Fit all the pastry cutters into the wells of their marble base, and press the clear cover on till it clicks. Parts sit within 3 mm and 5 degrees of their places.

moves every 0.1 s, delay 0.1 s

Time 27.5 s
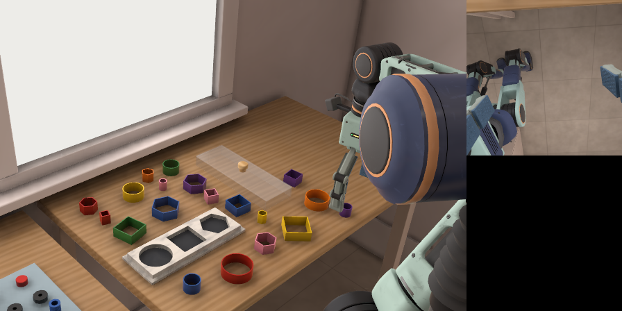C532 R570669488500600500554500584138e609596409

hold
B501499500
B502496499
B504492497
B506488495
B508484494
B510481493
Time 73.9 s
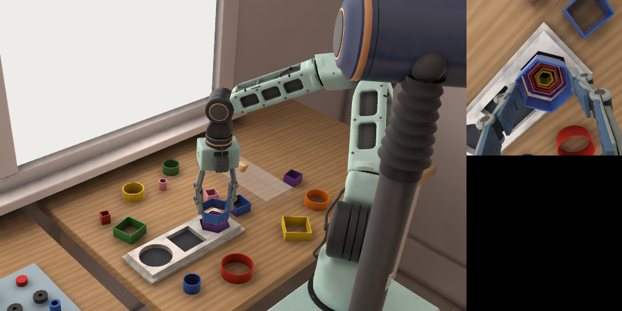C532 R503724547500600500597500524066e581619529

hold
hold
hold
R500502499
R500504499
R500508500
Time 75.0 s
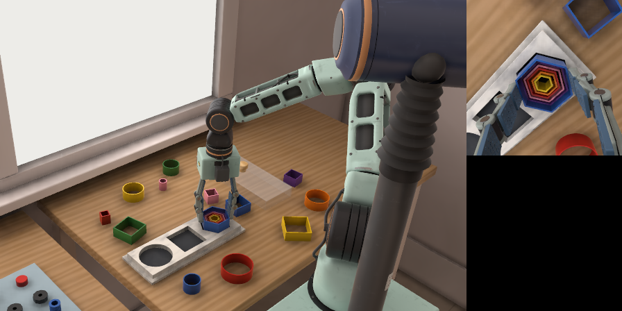C532 R503731546500600500597500524066e581621531

R500504500
hold
hold
R500501500500500500509
hold
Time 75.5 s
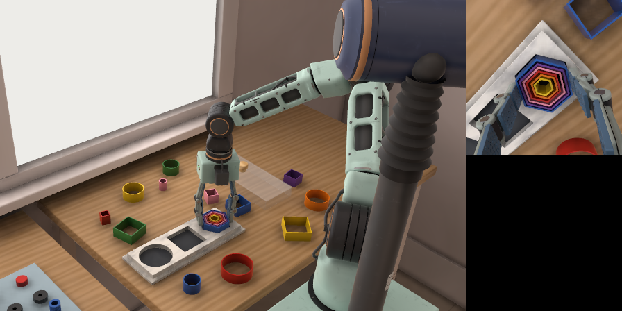C532 R503733546500600500597500524066e580622532

hold
hold
R500493500
R499483501
R492480509500499500462
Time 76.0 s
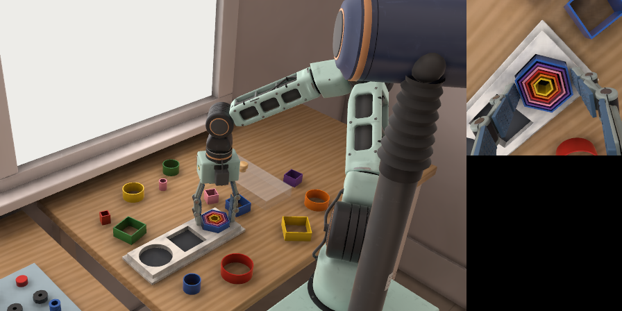C532 R503732546500600500597500524075e580622531

R480487522500496500500
R469495533500494500500
R464499539500493500500
R463500540500493500500
R463501541501492500500
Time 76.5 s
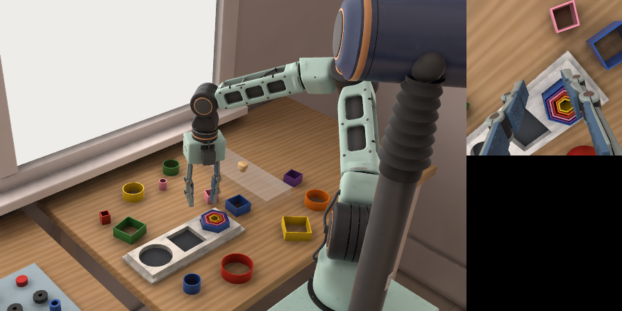C532 R492726559500600500595500532043e572627535

R462501542501492500500
R462500541501492500500
R465501539501493500500
R469501534502494500500
R476501526502495500500
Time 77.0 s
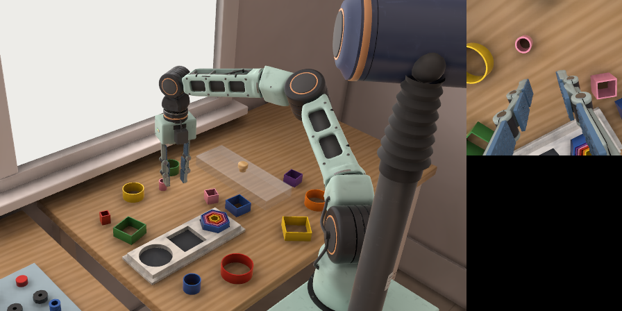C532 R473726581500600498589500545037e549643540

R484503517
R492503510502498501500
R496502505
R499500502501500500500
hold
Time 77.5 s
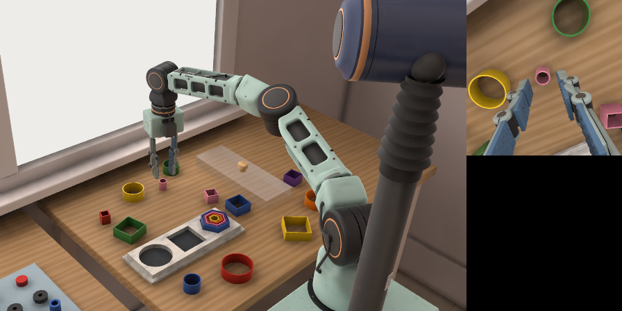C532 R465727589500600500587500550037e536651538

hold
R499510500
R499519500
R499520500
R499514500
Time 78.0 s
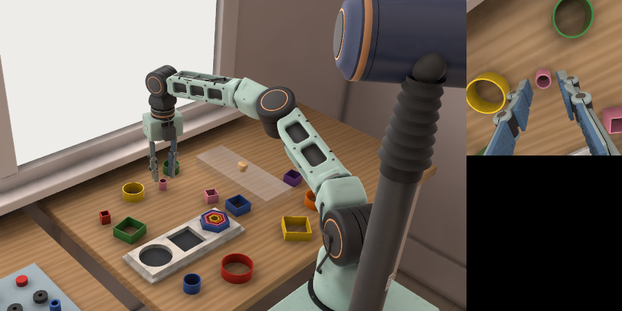C532 R465731589501600500587500549037e536653538

hold
hold
R500500500
R500500500500500500482
hold
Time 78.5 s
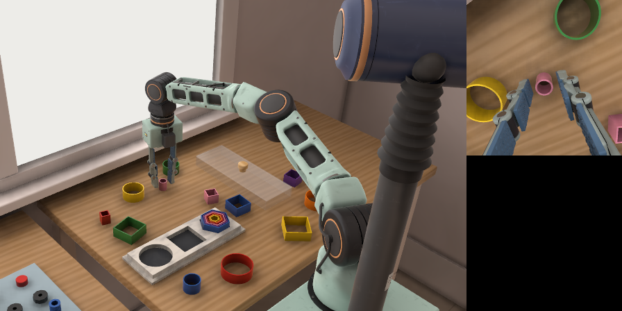C532 R465735589500600500587500549037e535655538

R500500500
hold
hold
hold
R500494499500500500496
R500484498
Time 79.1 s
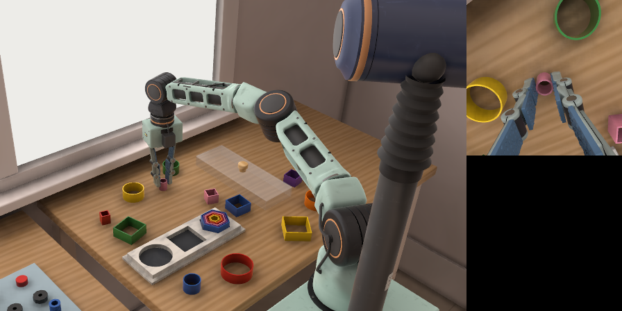C532 R465735589501600500587500549022e535655538

R501477490
R502475478
R503480465
R503488455
R503495449
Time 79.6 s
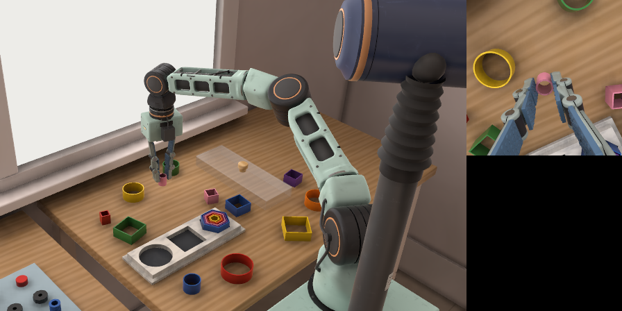C532 R465724578500600501587499549022e542644538

R504499448
R504500448
R503500449
R503500449498500501500
R504500448
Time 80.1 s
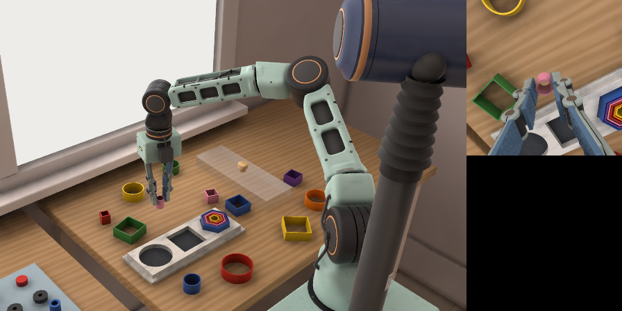C532 R467724550500600501587499549022e550632536

R504499449499500500500
R503500448
R502500451
R503500459
R502500468
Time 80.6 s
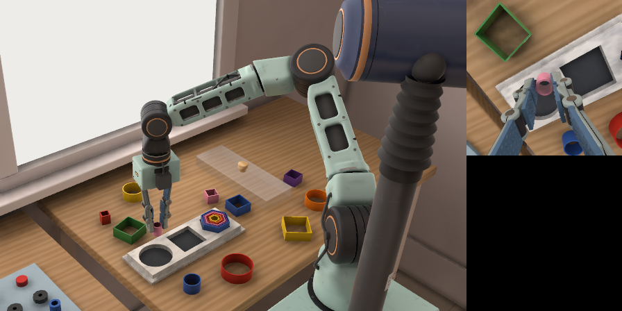C532 R468724523500600501587500549022e551623531

R501501476
R501502483
R501502491
R500502497
hold
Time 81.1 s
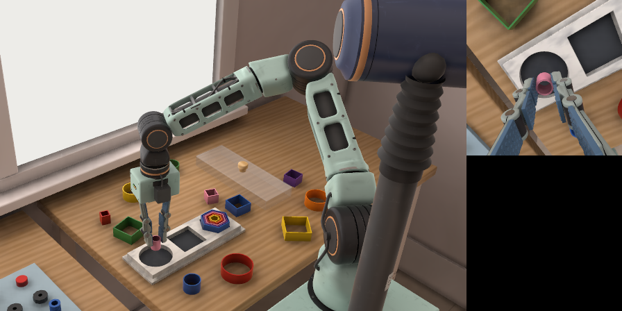C532 R469724513500600500587500549022e549621529

hold
hold
R501501499
R501504499
R501508499
R500512499
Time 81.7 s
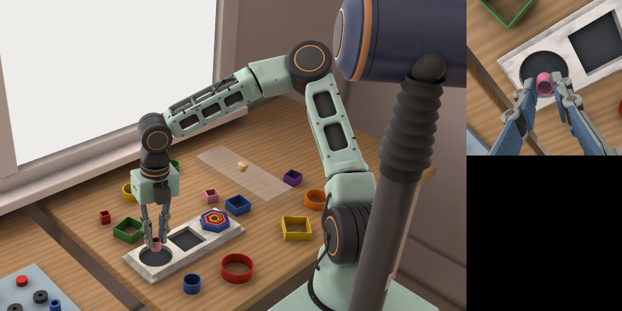C532 R469725513500600500587500549022e548621529

R499514500
R500514500
R501511500e498508505
R500508500
hold
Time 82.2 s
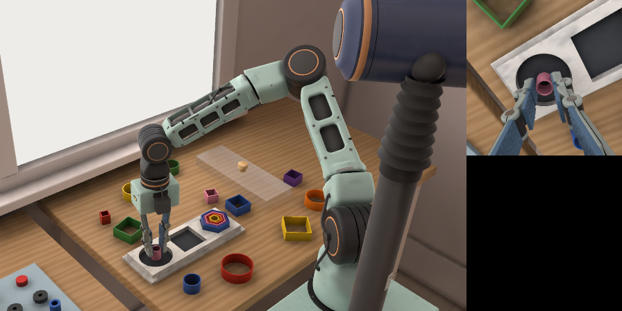C532 R469732513500600500587500549022e546624531

hold
R500501500500500500510
R500501500500500500508
hold
hold
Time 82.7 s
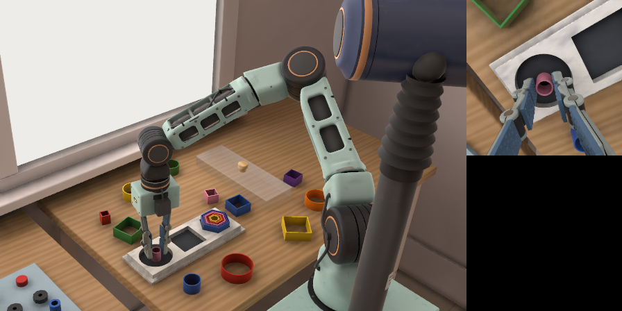C532 R469733513500600500587500549029e546625531

R500498500
R501489501
R505481503500500500516
R519483509
R533490516
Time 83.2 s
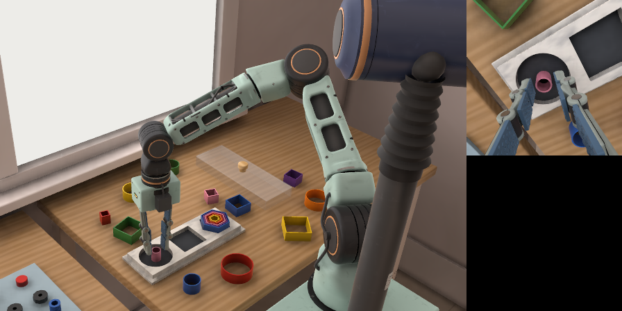C532 R470729513500600500587500549031e548623530

R543496521
R547499524
R548500524
R548500524e548496496
R548500524e548498494
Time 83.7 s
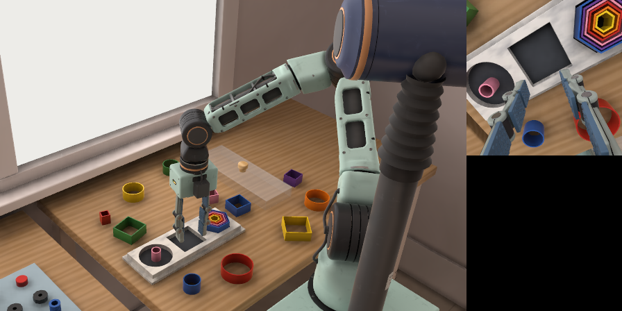C532 R492726524500600500587500549047e571617529

R548500524e545498492
R548500524e544498489
R547500523e542500487
R548501523
R548500523
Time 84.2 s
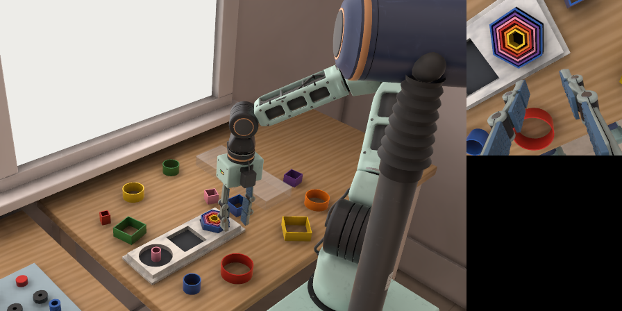C532 R518726536500600500587500549047e596616523

R548500524
R548500524
R547500523e533506483
R547500523
R548500524
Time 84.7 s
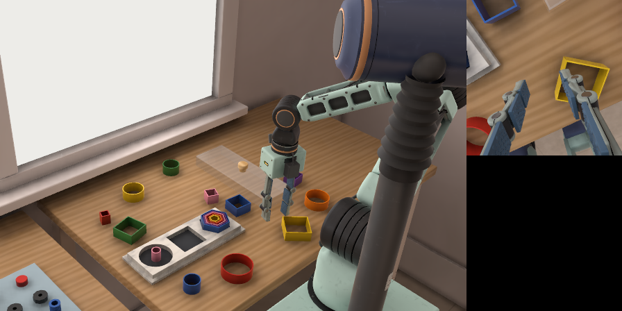C532 R544726548500600500587501549047e616618513

R548501524
R548500524
R548500524e521511486
R548500524
R547500523
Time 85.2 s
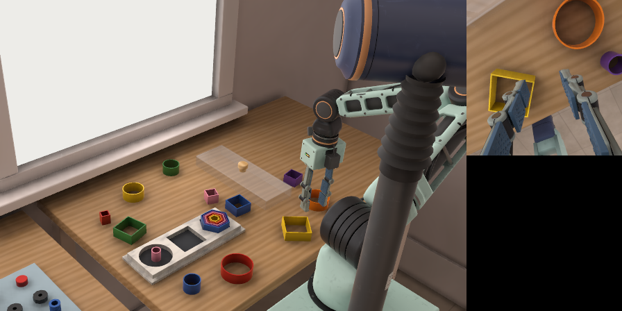C532 R571726561500600500587500549047e630623504

R542500520
R534501517
R524503512
R515504508
R508502504
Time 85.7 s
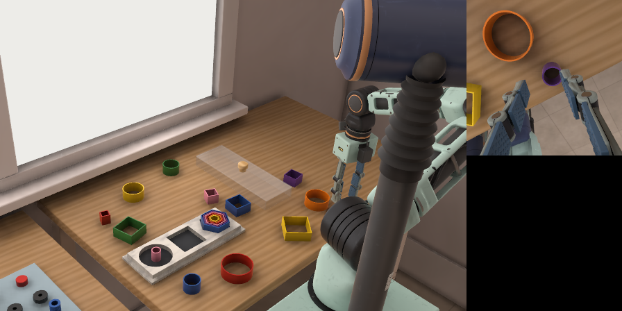C532 R591727570499600500587501549047e636628500

hold
hold
hold
R499510500
R499519499
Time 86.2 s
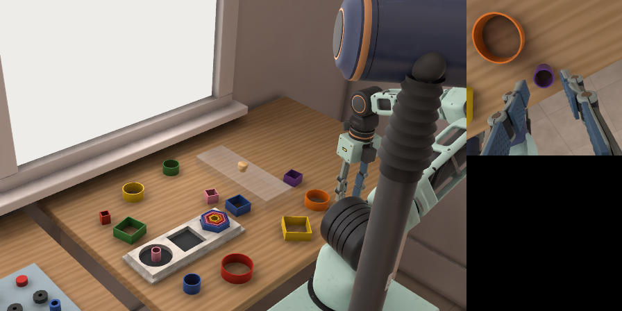C532 R593727571500600500587500549047e636628500

R500520500
R500514500
R500508500
hold
hold
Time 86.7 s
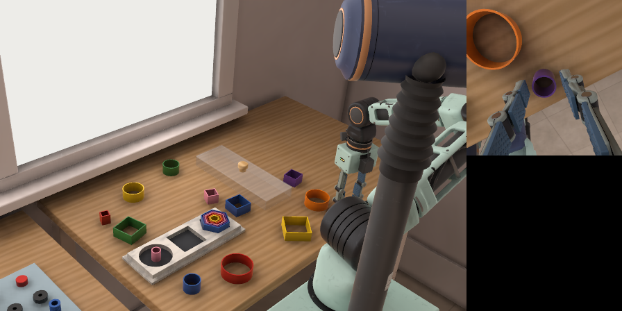C532 R593735571500600500587500549047e637632502

R500499500500500500482
hold
R500500500
hold
R500498499
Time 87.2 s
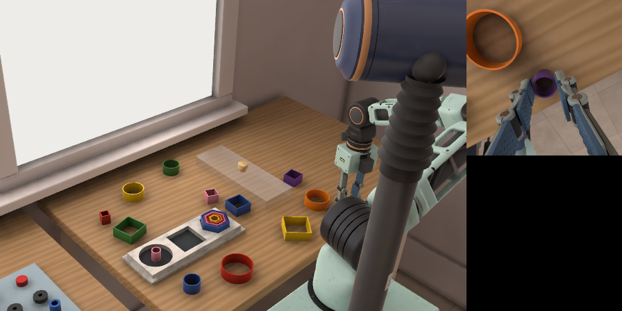C532 R593735571500600500587500549031e637632502

R499489499
R495479498500500500496e499492495
R485475493
R472477486
R461484481
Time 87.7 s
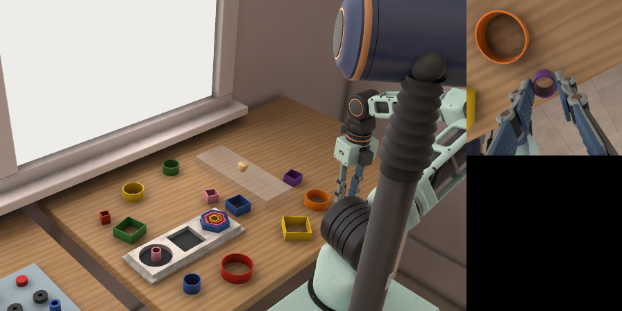C532 R590728570500600500587500549031e636628500

R455492478
R453498477
R451500476
R452500477e482494515
R452500477
